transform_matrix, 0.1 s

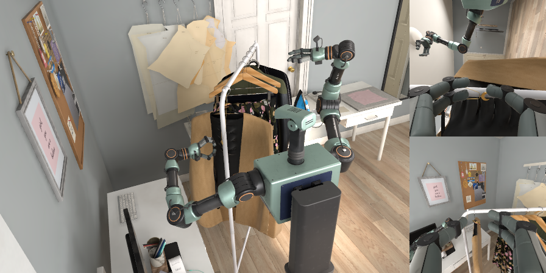R 404 -163 1009, 58 80 -15, 81 -58 1, 36, tips 0 -27 145, 12 26 147, -12 26 147. L 438 235 601, -3 -100 0, 0 0 -100, 26, tips 0 22 130, 12 -20 130, -12 -22 131. Camera -905 595 1545, 83 -19 -53, -28 -95 -10
right matrix: 0.076 0.813 0.577 0.404 0.126 -0.582 0.804 -0.163 0.989 0.012 -0.146 1.009; gripper: 0.036; thumb: 0.000 -0.027 0.145; index: 0.012 0.026 0.147; middle: -0.012 0.026 0.147
left matrix: -0.999 -0.004 -0.035 0.438 0.035 0.005 -0.999 0.235 0.005 -1.000 -0.005 0.601; gripper: 0.026; thumb: 0.000 0.022 0.130; index: 0.012 -0.020 0.130; middle: -0.012 -0.022 0.131

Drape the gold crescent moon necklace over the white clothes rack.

right matrix: 0.076 0.813 0.577 0.404 0.125 -0.582 0.804 -0.163 0.989 0.012 -0.146 1.009; thumb: 0.000 -0.026 0.145; index: 0.012 0.027 0.147; middle: -0.012 0.027 0.147
left matrix: -0.999 -0.004 -0.035 0.440 0.035 0.005 -0.999 0.244 0.004 -1.000 -0.005 0.602; thumb: 0.000 0.023 0.130; index: 0.012 -0.021 0.130
